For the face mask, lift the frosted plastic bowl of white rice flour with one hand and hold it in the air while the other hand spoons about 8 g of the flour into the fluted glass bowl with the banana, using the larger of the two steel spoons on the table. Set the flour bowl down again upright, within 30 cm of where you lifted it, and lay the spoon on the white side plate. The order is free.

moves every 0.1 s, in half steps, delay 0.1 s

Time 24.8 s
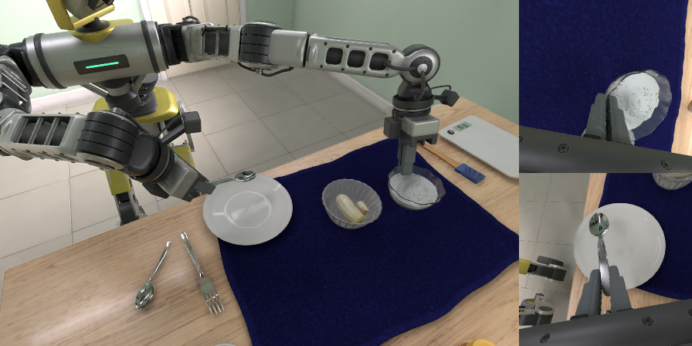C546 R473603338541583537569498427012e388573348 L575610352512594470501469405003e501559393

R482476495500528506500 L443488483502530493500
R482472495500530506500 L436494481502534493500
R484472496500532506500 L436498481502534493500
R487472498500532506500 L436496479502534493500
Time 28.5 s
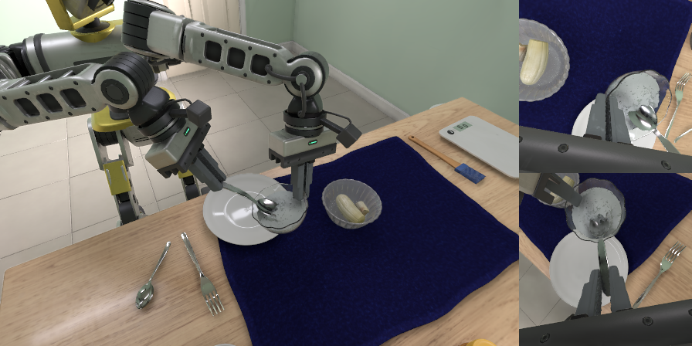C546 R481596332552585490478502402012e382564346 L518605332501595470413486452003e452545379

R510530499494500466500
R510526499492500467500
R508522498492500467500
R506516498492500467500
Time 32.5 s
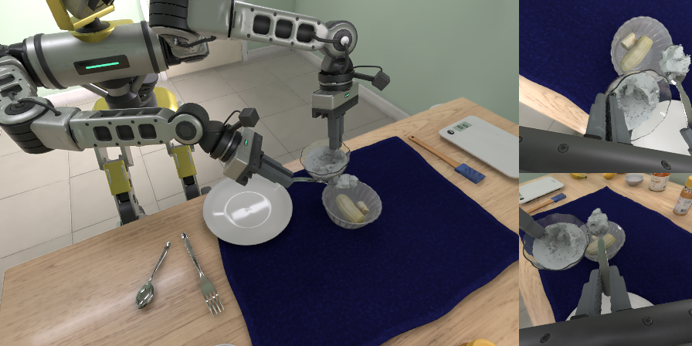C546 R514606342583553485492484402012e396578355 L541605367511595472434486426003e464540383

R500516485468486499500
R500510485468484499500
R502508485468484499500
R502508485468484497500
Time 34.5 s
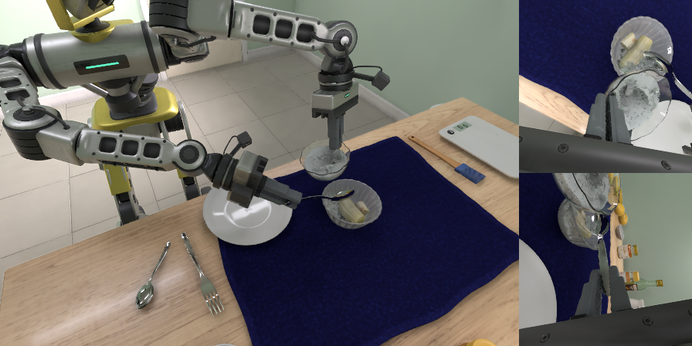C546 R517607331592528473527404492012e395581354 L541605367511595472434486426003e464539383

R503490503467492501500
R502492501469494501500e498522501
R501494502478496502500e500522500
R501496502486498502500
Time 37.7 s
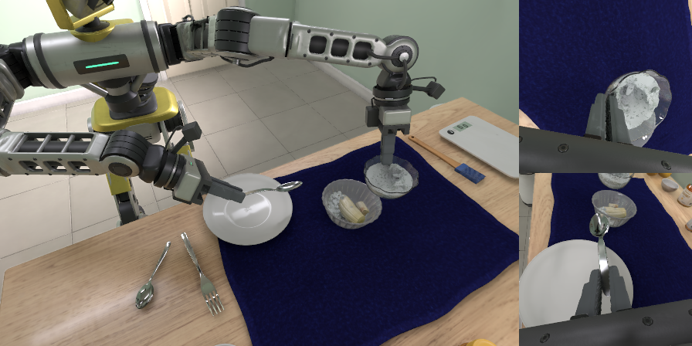C546 R488609337582557507532464412012e372577340 L568609358512595470485472405003e491552388

R464520513535506506500 L533504486495480506500
R465520510533504507500 L531504485495482504500
R471524506529504506500 L525514486497484503500
R477528507522504504500 L518524489497488503500
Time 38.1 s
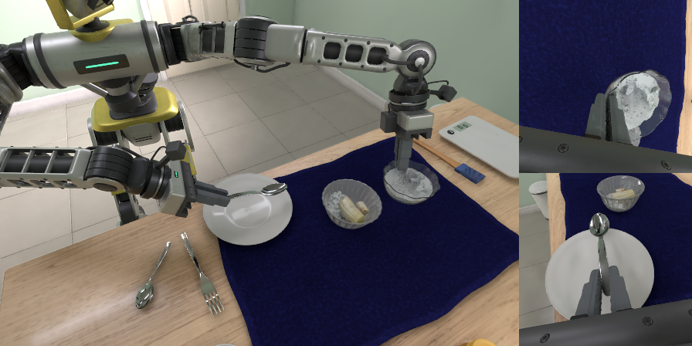C546 R481614339579558519529490405012e366583339 L575610355512594469499469405003e499557392

R487532504513502502500 L510538493499494502500
R495536504 L503546495
R498534501 L499548498500498500500
R500530500 L498540499
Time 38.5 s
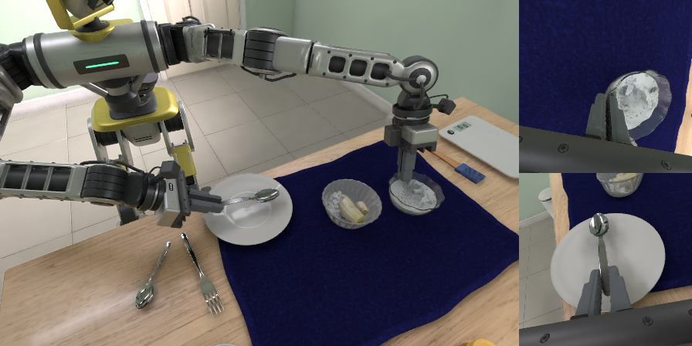C546 R477621340578558524528502404012e363588339 L578617353512594469505468405003e503563394

R500522500 L498528499
R500518500 L498518501
R499510498 L498510501
R500506500
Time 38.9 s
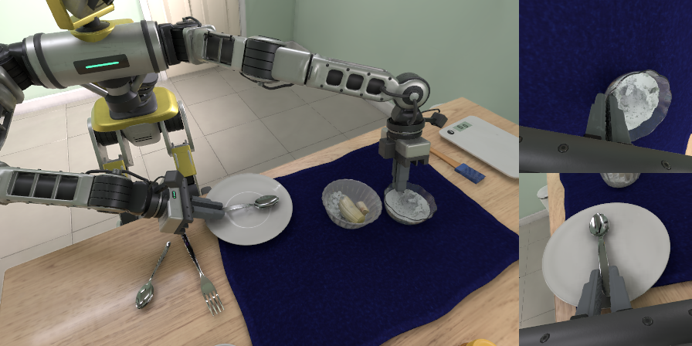C546 R477626340578558524528501404012e363591339 L577624353513594469506468405003e502566392

L499502498
hold
R500502500501500502500
hold
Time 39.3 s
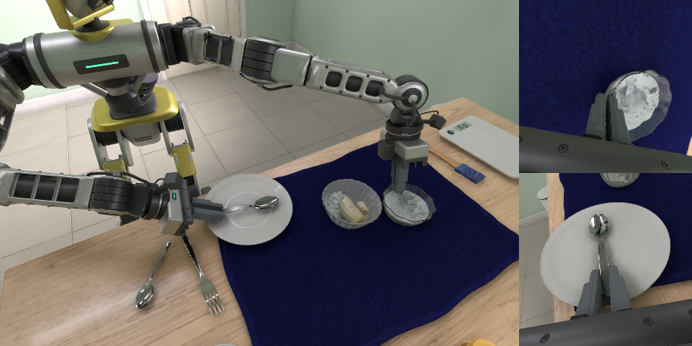C546 R477627340579557524528501404012e363592339 L577625352513594469506468405003e502566392

R500502500501500502519 L500500500500500500519
hold
R500500500
hold
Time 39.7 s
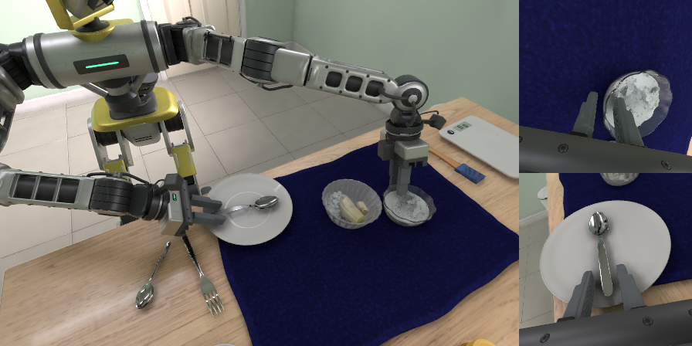C546 R477627340578557524528502404031e363592339 L577625352513594469506468405022e502566392

hold
R498492499 L501494502
R496484499e494484495 L502486506
R491470496 L500474508
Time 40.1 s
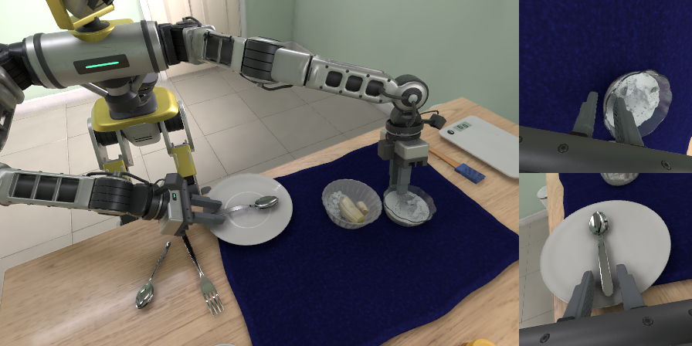C546 R477627340578558524528502404031e363591339 L577625353513594469506468405022e502566392

R486458496500500500520 L499460511500500500528
R482444495 L496444514
R477436494 L496434516502500499500
R475434493 L498428513
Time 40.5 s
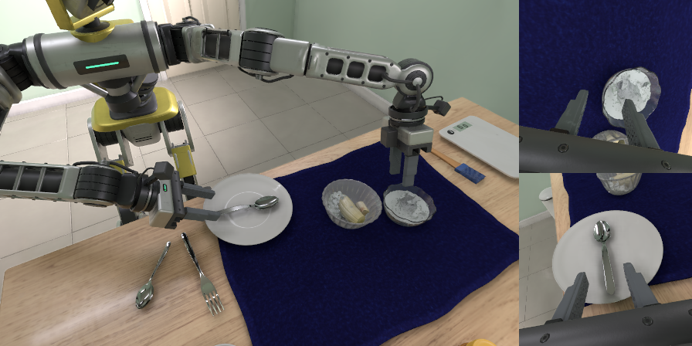C546 R474618339578557524528502404051e360586338 L577616355513594469506468406050e501561392

R475438493 L496428509
R482452495 L496444507
R488470495 L498466507
R495488497 L501486502
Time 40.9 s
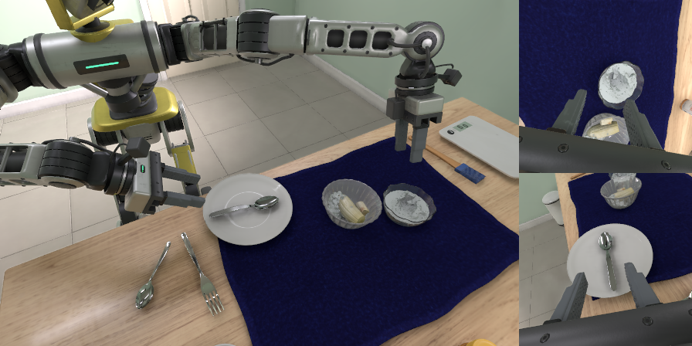C546 R469605338578557524528502404051e355579336 L576601357513594469506468405050e500554394

L500496500
R500500500
hold
hold
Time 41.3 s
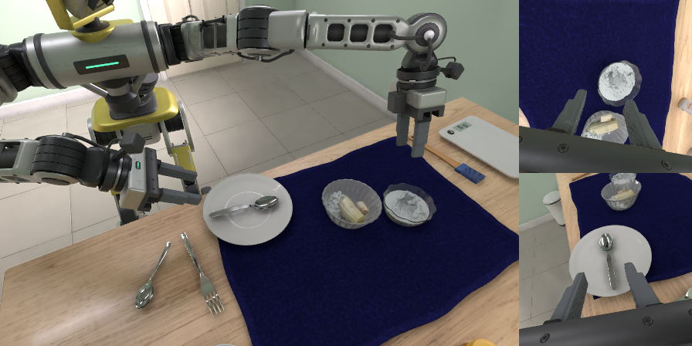C546 R468603337578558524528502404051e355578336 L576599358513594470506469405050e500553395

hold
hold
hold
hold
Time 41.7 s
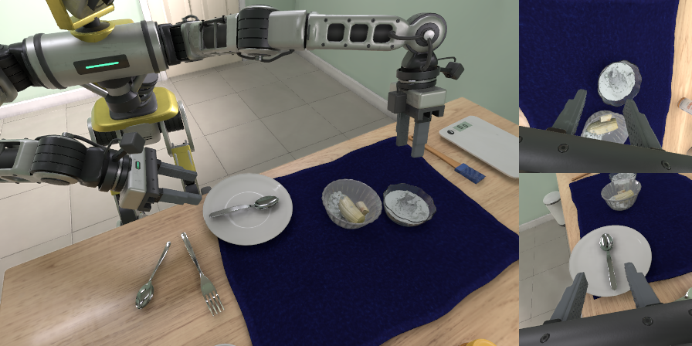C546 R468603337578557524528502404051e355578336 L576599358513594470506469405050e500553395

hold
hold
hold
hold
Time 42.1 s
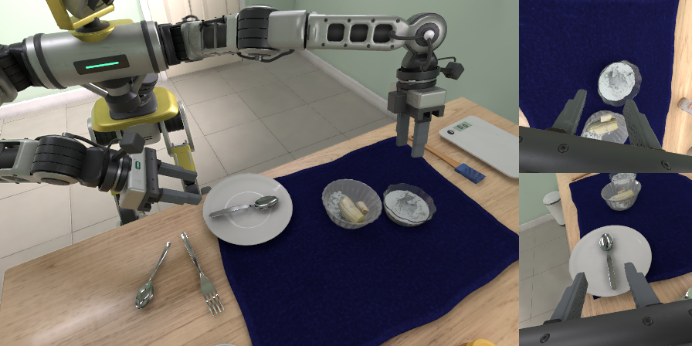C546 R468603337578557524528502404051e355578336 L576599358513594470506469405050e500553395

done
